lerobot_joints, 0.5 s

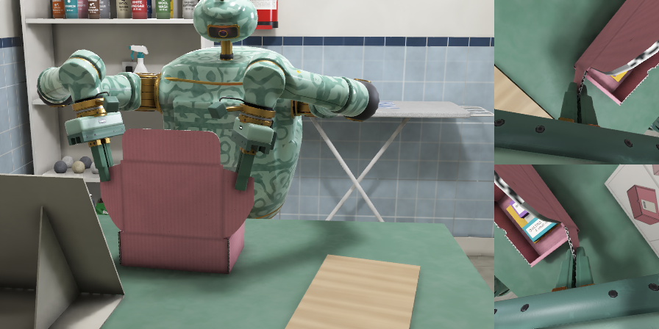R joints 110 27 -84 70 132 -105 12, 635 -131 187, 11 24 -96, 91 -41 1, 2. L joints 108 27 -79 70 130 -111 17, 636 144 184, 11 -20 -97, -89 -45 -1, 2. Torso joints 230. Base. Camera 1764 374 500, -95 -18 -24, -19 98 0
{"right_j1.pos": 110.4, "right_j2.pos": 26.9, "right_j3.pos": -83.5, "right_j4.pos": 70.4, "right_j5.pos": 131.7, "right_j6.pos": -105.1, "right_j7.pos": 11.8, "right_grip.pos": 2, "left_j1.pos": 108.1, "left_j2.pos": 26.9, "left_j3.pos": -79.4, "left_j4.pos": 70.0, "left_j5.pos": 130.1, "left_j6.pos": -110.9, "left_j7.pos": 16.7, "left_grip.pos": 2, "t1.pos": 229.7, "forward.pos": 0.0, "left.pos": 0.0, "turn_left.pos": 0.0}

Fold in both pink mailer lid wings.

{"right_j1.pos": 115.5, "right_j2.pos": 31.4, "right_j3.pos": -91.3, "right_j4.pos": 89.5, "right_j5.pos": 119.4, "right_j6.pos": -94.0, "right_j7.pos": 51.8, "right_grip.pos": 0, "left_j1.pos": 112.5, "left_j2.pos": 31.6, "left_j3.pos": -87.2, "left_j4.pos": 89.0, "left_j5.pos": 118.7, "left_j6.pos": -100.3, "left_j7.pos": 56.4, "left_grip.pos": 0, "t1.pos": 229.7, "forward.pos": 0.1, "left.pos": -0.2, "turn_left.pos": 0.0}
